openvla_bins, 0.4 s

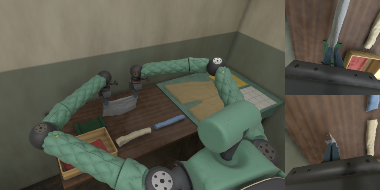R -55 3 1454, -7 78 62, 44 58 -68, 3. L -252 54 1366, -8 78 62, 44 58 -69, 10. Camera 1073, 7 -78 -62

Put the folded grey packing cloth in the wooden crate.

81 149 96 128 125 125 10 83 149 95 129 124 126 12
